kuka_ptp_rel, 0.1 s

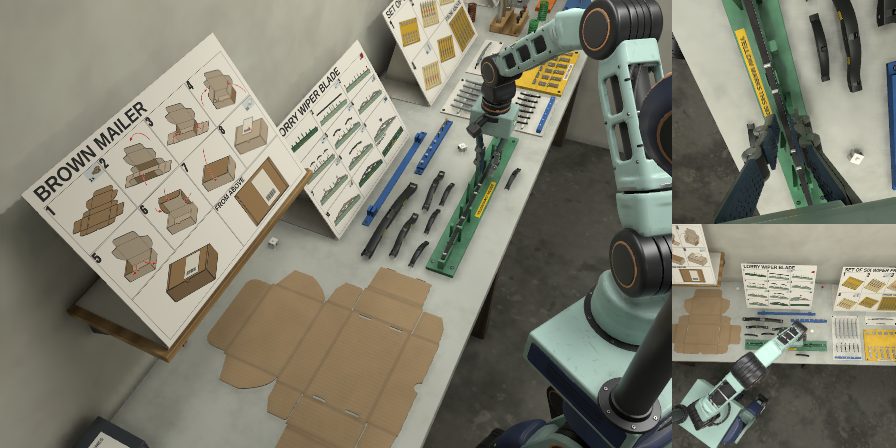R joints 26 43 12 94 -12 44 -128, 544 -154 911, 1 0 -100, 87 50 1, 16. Torso joints 400. Base. Camera -235 691 1926, 60 -32 -73, -53 -84 -7

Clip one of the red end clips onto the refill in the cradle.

PTP_REL {A1 2.54, A2 -0.76, A3 1.48, A4 -0.53, A5 3.06, A6 1.74, A7 -0.30}
